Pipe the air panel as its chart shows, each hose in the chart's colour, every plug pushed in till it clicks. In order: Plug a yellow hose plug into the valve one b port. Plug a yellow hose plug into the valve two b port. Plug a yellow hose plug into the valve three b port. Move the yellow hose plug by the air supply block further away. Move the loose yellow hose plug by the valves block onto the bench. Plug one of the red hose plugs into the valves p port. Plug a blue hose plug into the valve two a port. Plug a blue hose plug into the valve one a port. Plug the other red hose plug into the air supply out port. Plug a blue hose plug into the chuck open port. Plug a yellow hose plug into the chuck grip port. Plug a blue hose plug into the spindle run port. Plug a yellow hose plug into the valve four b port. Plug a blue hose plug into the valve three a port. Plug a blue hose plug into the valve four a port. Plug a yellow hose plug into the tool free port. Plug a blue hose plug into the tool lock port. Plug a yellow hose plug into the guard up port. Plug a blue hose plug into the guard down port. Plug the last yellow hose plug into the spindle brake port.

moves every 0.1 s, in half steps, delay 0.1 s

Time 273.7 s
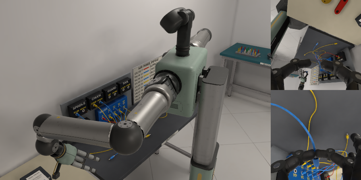C528 R531728640472594479527487405000t500489629i523579644m500506631r477580644e614619657 L435687444520582554406500535017t500518629i523397629m500484631r477397629e493617392

R426466475496562498500t500504498i500508495m500493496r500508495
R424466475496564498500
R426468477496564498500t500505497i500502499m500492495r500502499
R426472477496564500500t500506497i500500501m500491495r500500501
R430488478496560500500i500498501m500490494r500498501
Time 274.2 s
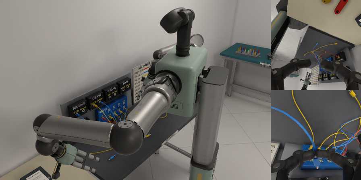C528 R510719634466594495470484406000t500489629i523590638m500506631r477590638e601630662 L435687444520582554406500535017t500518629i523397629m500484631r477397629e493617392

R438522479496554500500e399562506
R447558488498544500500t500507496i500499500m500488493e412558498
R461586504500522500500t500508495i500497502m500487492r500497502
R472596519
R472584533t500509495i500495503m500486491r500495503
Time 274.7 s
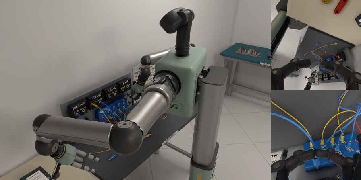C528 R493728630467594507434482427000t500489629i523588640m500506631r477587640e580646663 L434687444520582554406500535017t500518629i523397629m500484631r477397629e493617392

R470562535500500502500
R475540527t500510494i500496502m500485489r500496502
R484522518i500496502m500484489r500496502
Rt500509494i500496502m500485490r500496502
R502502502t500506496m500490493
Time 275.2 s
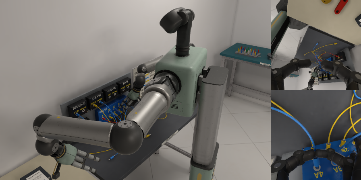C528 R486744637467594507434482427000t500490629i523581644m500506631r477581644e576653661 L435687444520582554406500535017t500518629i523397629m500484631r477397629e493617392

Rt500504498i500499500m500493496r500499500
Ri500503498r500503498
Ri500505497r500505497
hold
R502498502t500505497i500501500m500491495r500501500
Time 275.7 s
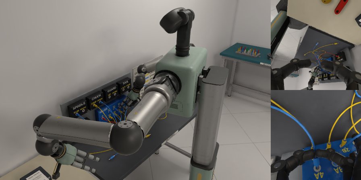C528 R486744637467594507434482427000t500490630i523582643m500506632r477582643e576653661 L435687444520582554406500535017t500518629i523397629m500484631r477397629e493617392

Ri500497502r500498502
Ri500496502r500496502
R504498500
Ri500497501r500497501
hold
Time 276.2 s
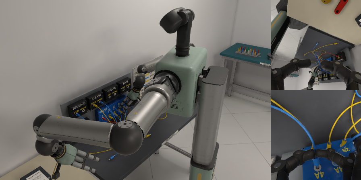C528 R486744638467594507434482427000t500490630i523580644m500506632r477579644e576653661 L435687444520582554406500535017t500518629i523397629m500484631r477397629e493617392

hold
R498500502498500496500
R493502505493500491500
R493502505493502491500
R495502505
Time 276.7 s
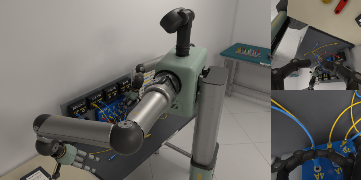C528 R485745638471595504433483428000t500490630i523578645m500506632r477579644e574653661 L435687444520582554406500534017t500518629i523397629m500484631r477397629e493617392

R498500504500500500500
R498498504
R497498506
R495498505
R495498505
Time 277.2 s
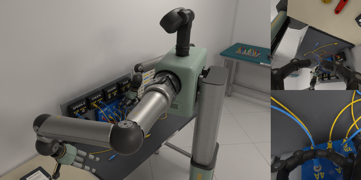C528 R484745640471596504433483428000t500490630i523578645m500506632r477579644e572654661 L435687444520582554406500535017t500518629i523397629m500484631r477397629e493617392

R495498505
R497498506m500491494r500499501
Rt500506496m500489493
Rt500507495m500488492
Rt500508495m500486491
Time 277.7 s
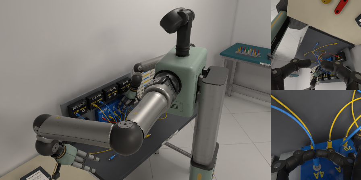C528 R483745640471596504433483428000t500490630i523578645m500506632r477578645e571654661 L435687444520582554406500535017t500518629i523397629m500484631r477397629e493617392

Rt500510494m500484489
R497496506t500510493m500483488
R495494509
R488492515
R482492520
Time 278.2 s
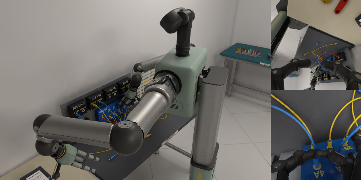C528 R482744641471596504433483428000t500490629i523578645m500506632r477578645e571654661 L435687444520582554406500535017t500518629i523397629m500484631r477397629e493617392

R479492522
R477492525
R477492524
R479490522502502504500
R484490518
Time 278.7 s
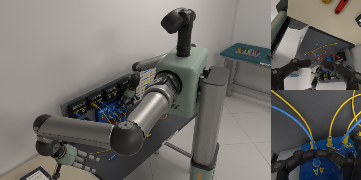C528 R481744642472596503433483428000t500490629i523578645m500506632r477578645e569654660 L435687444520582554406500535017t500518629i523397629m500484631r477397629e493617392

R491492511
R497496506
R504500500
R504500498
hold
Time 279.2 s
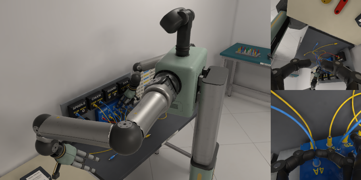C528 R481744642471596504433483428000t500490629i523578645m500506632r477578645e570654661 L434687444520582554406500534017t500518629i523397629m500484631r477397629e493617392

hold
Rt500510494m500484489r500501499
Rt500505496i500508496m500492493r500508496
Rt500497499i500517491m500503497r500516491
Rt500493500i500519488m500510499r500518489
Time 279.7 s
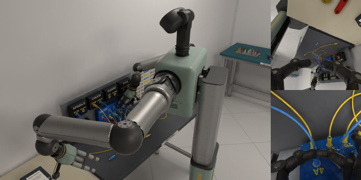C528 R481744642471596504433483428000t500489629i523582643m500506631r477583643e571654661 L435687444520582554406500535017t500518629i523397629m500484631r477397629e493617392

Rt500492501i500515489m500511500r500513491
Rt500494501i500510492m500508501r500510492
Rt500497500m500503500r500507494
Rt500499500
R506494497 L505500505
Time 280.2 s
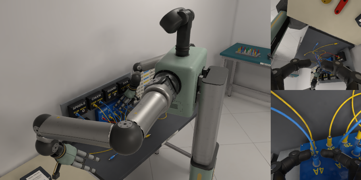C528 R481744642471596504433483428017t500482629i523603629m500516631r477601630e571654661 L435687444520582554406500535017t500518629i523397629m500484631r477397629e493617392

R515480490 L514508520
R522458482 L524518537498500502500e510482499
R531426475 L539530563496500502500e512476497
R535400476500498500500 L551540582494498499500
R532384488502492500500 L554546593496498502500
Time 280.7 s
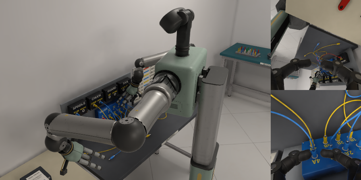C528 R486732637470595504433482428017t500482629i523603629m500516630r477603629e574650662 L441693454520583551406501535017t500518629i523397629m500484631r477397629e495614391

R532384504504480500500 L553548595496500502500
R544404523508460503500 L555548595496500502500
R558428539509444505500 L557548595496498502500
R567448544511436507500 L559546596494498501500
R568460542509434511500 L557546595494498501500
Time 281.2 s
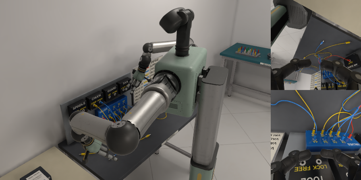C528 R497707642466594500461486409017t500482629i523603629m500516630r477603629e589635664 L455707480519586547406503534017t500518629i523397629m500484631r477397629e491617393

R568466540509434513500 L555548595494500501500
R568468540507434513500 L553550595494500499500
R566468540504434515500e577448463 L554550593496500500500
R564468542502434514500e560464469 L554550591496500502500
R566470540502434514500 L554548591494498501500
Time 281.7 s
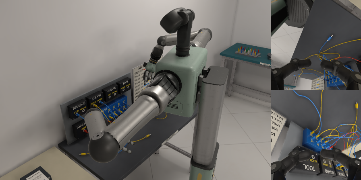C528 R516698653460590483523492403017t500482629i523603629m500516630r477603629e615617656 L470721506519589542406504534017t500518629i523397629m500484631r477397629e474636403

R566470540500434516500 L554548593494498501500
R566470540498434516500 L554548591494500501500e446584600
R564470540496436514500 L552546587494500501500
R553474532497444510500 L544540576496500502500
R544478523497454508500 L537534563496500500500
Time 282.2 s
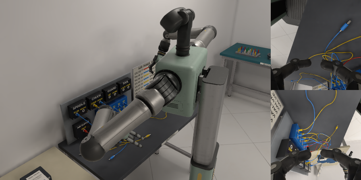C528 R533690664465584459574498433017t500482629i523603629m500516630r477603629e621612653 L484734530518591537406505533017t500518629i523397629m500484631r477397629e459659428

R531484514497468506500e474504515 L526522539
R520490504498480504500e477500511 L516512522
L509504507
R502496496
hold
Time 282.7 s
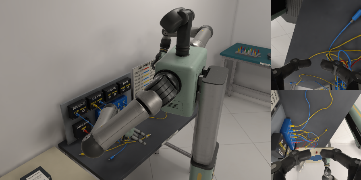C528 R539687667471582450587500450017t500482629i523603629m500516630r477603629e616612655 L489739539518592535406506533017t500518629i523397629m500484631r477397629e457668442

hold
L500500498
hold
R501498494 L499500494
R501498492
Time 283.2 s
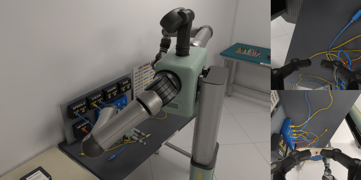C528 R539687667472582450587500450017t500482629i523603629m500516630r477603629e616613656 L489739539518592535406506533017t500518629i523397629m500484631r477397629e457668442

hold
hold
L500500498
B500500496
R500498496 B500500486
B500500473
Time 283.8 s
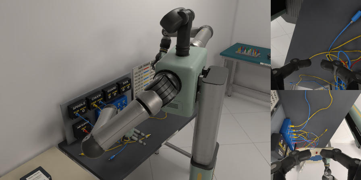C528 R540687667471582451586500450017t500482629i523603629m500516630r477603629e618613655 L489739539519592535406506534017t500518629i523397629m500484631r477397629e455667443

B500500460
B500500448
B500500439
B499500432
B499500428
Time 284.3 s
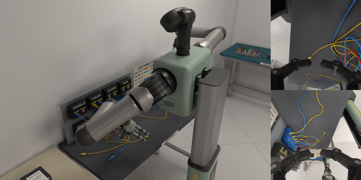C528 R564687669464582456577500437017t500482629i523603629m500516630r477603629e638613645 L493739551524592532413506548017t500518629i523397629m500484631r477397629e445667460

B500500425
B500500426
B499500431
B499500437
B500500445
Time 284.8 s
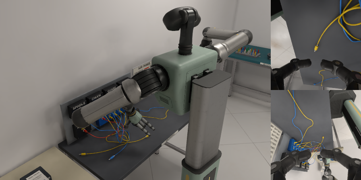C528 R605687664453582467557500418017t500482629i523603629m500516630r477603629e670612621 L505739570532592524429506570017t500518629i523397629m500484631r477397629e435667495

B500500456
B500500469
B500500483
hold
hold
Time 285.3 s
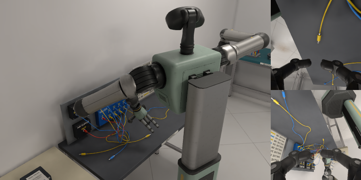C528 R626687657449582475545500411017t500482629i523603629m500516630r477603629e684613605 L513739578535592519440506580017t500518629i523397629m500484631r477397629e433667514

hold
hold
hold
L500514500
L500532502
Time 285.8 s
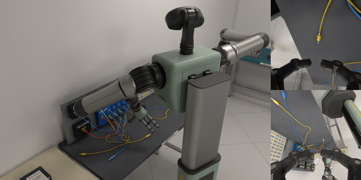C528 R626687657449582474545500411017t500482629i523603629m500516630r477603629e684613605 L513739578535592519440506580017t500518629i523397629m500484631r477397629e433667514

L500558500
L500576498500500502500
L500578496
L498568496
L498550496
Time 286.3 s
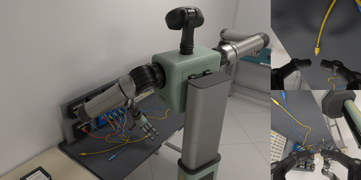C528 R626687657449582474545500411017t500482629i523603629m500516630r477603629e684613605 L513756579534592519440506580017t500518629i523397629m500484631r477397629e436674512

L498530496
L498512498
hold
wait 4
L502498498
hold
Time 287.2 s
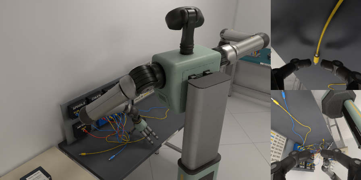C528 R626687657449582474545500411017t500482629i523603629m500516630r477603629e684613605 L513762579534592519440506580017t500518629i523397629m500484631r477397629e438677511

hold
hold
L502518498500502500500
L504536498498504498500
L502536498498504498500
L500526498
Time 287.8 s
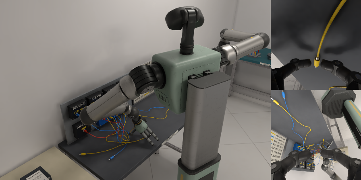C528 R626687657449582474545500411017t500482629i523603629m500516630r477603629e684613605 L514766579535592518441507580017t500518629i523397629m500484631r477397629e440678511

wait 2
L500502496t500500501
hold
Lt500499501m500502500
Lt500496501m500505500
Lm500505500
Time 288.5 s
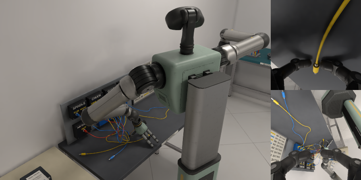C528 R626687657449582474545500411017t500482629i523603629m500516630r477603629e684613605 L514769579535592518442507581015t500517628i523397629m500485631r477397629e441679512

Lt500496501m500505500
L500502496500500500500t500497501m500505500
Lt500497501m500505500
Lt500497501m500505500
Lt500500499m500503498r500501501
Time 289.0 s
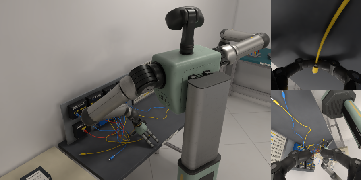C528 R626687657449582474545500411017t500482629i523603629m500516630r477603629e684613605 L514769579535592518442506581003t500512629i523397629m500491631r477397629e441679512

L501500494t500499498i500502502m500505496r500504504
L502492496t500497498i500504503m500506496r500506505
L506478503500496500500i500504504m500506497
L522464519500488502500t500496499i500505504m500507497r500505504
L541456531498480502500t500496498i500506505m500507496r500506505
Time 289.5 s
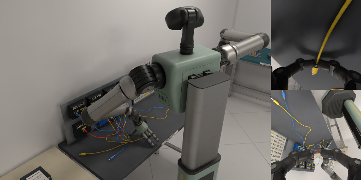C528 R626687657449582474545500411017t500482629i523603629m500516630r477603629e684613605 L515766580534592519440506579002t500512628i523401633m500493630r477403634e440679512

L557450547498470504500i500506505r500507505
L563448562496460504500i500507505r500507505
L556438569496452502500t500495497m500508495e551514597
L540428569496444502500t500494497m500510494r500505503e548498602
L526420569496440502500t500493496i500504502m500511493r500503502e539470615
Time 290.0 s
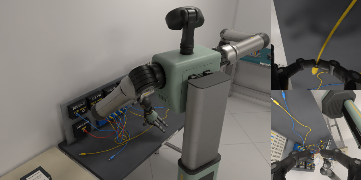C528 R626687657449582474545500411017t500482629i523603629m500516630r477603629e684613605 L530752595524594526416507554001t500512629i523410639m500493631r477411640e450684529

L516418568496440500500t500492496i500504502m500512492r500503501e529436628
L508416567498438500500i500504502m500513491r500502501e525412630
L502416567498438498500t500491495i500505502m500514491r500502501e530392622
L495424564496438498500i500505502m500515490r500503502e532378608
L484426567496436500500i500505502e533370594
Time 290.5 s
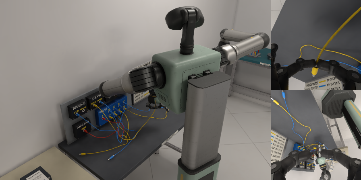C528 R626687657449582474545500411017t500482629i523603629m500516630r477603629e684612605 L532730614508594532400508500001t500511629i523417643m500493631r477416642e458666561

L468438567496438500500t500491494i500504502r500502501e534380570
L452448567496440502500e525396547
L432464563496442502500e517406530
L416476561498444502500t500493496i500501501m500511493r500501500e510412519
L410486560498454502500t500494497m500510494e515426514
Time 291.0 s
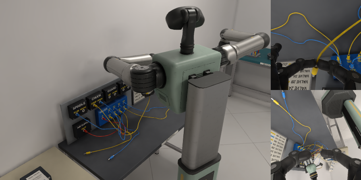C528 R626687657449582474545500411017t500482629i523603629m500516630r477603629e684612604 L517716634487595527419505442001t500511629i523422645m500493631r477419644e465631579

L410490560496462502500t500496498i500501500m500508496r500502501e517432512
L423494553498474502500t500495497m500509495r500503501e517446508
L438498545500486500500t500494496m500511493e515470508
L458500531500494500500t500494497m500509494e508490503
L471498521t500495497m500508495r500501500
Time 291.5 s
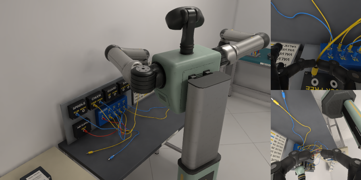C528 R626687657449582474545500411017t500482629i523603629m500516630r477603629e684612604 L499715648480596521434503425001t500511629i523423645m500493631r477422645e468619580

L485500506
hold
hold
hold
hold
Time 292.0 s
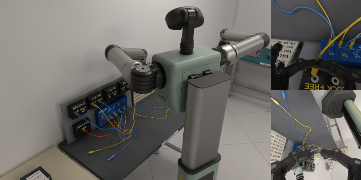C528 R626687657449582474545500411017t500482629i523603629m500516630r477603629e684612604 L496715650480596522434503425001t500511629i523423645m500493631r477423645e468619580

hold
L496498502496486496500
L493496505495476491500
L494496503497482494500
L494498501
L494498499
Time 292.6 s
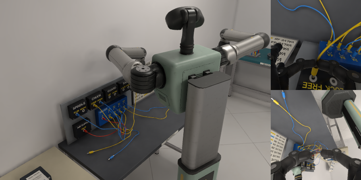C528 R626687657449582474545500411017t500482629i523603629m500516630r477603629e684612604 L495715651482597517443504418001t500511629i523423645m500493631r477423645e469620581

L494498501
L494498501
L494498501
L494498503
L494498503
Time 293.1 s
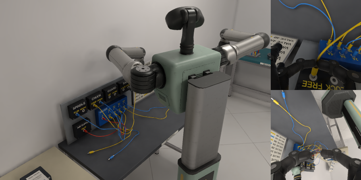C528 R626687657449582474545500411017t500482629i523603629m500516630r477603629e684612604 L494715652482597517443504418001t500511629i523423645m500493631r477423645e469620581

L494498501i500499500r500499500
Lt500494497m500510494
Lt500493496m500511493
Lt500492496m500513492
Lt500491495m500514491
L494496499t500490494m500516489
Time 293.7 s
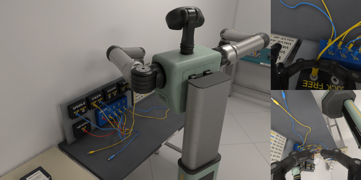C528 R626687657449582474545500411017t500482629i523603629m500516630r477603629e684612604 L494715652482597517443504418001t500511629i523422645m500493631r477422645e470621581

L490494503500498500500
L485492506
L479492510500500500500
L475494511
L468492514
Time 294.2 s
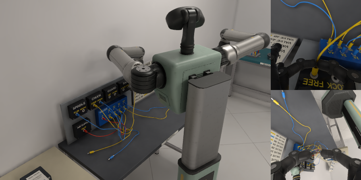C528 R626687657449582474545500411017t500482629i523603629m500516630r477603629e684612604 L493714653483597516443503418000t500511629i523422645m500493631r477422645e470620581

L466492518
L470492515
L477492511
L483494508
L490496503
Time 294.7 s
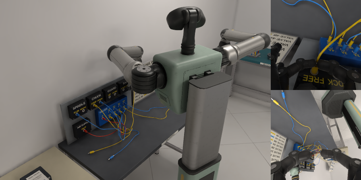C528 R626687656449582475545500411017t500482629i523603629m500516630r477603629e684613605 L491714654483597516443503418001t500511629i523422645m500493631r477422645e470621581

L498498498
L505502495
L505502495
hold
hold
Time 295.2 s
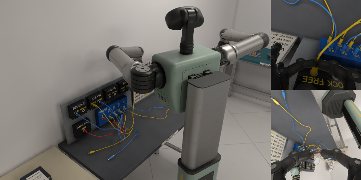C528 R625687657449582474545500411017t500482629i523603629m500516630r477603629e684612605 L491714654482597516444504417000t500511629i523422645m500493632r477422645e470621581

Lt500492495i500498499m500514490r500498499
Lt500497498i500488494m500505495r500488494
Lt500504499i500486492m500495498r500486492
Lt500506500i500484490m500491499r500484490
Lt500507500i500487491m500490500r500487491
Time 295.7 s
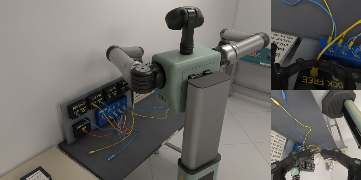C528 R626687657449582474545500411017t500482629i523603629m500516630r477603629e684612604 L491714654482597516444504418002t500512628i523413640m500492630r477413640e470621581

Lt500505501i500489491m500494501r500489491
Lt500502500i500494495r500494495
L498498496i500497497r500497497
R489500491 L503490490i500497497r500497497
R474504481e500492498 L512474483
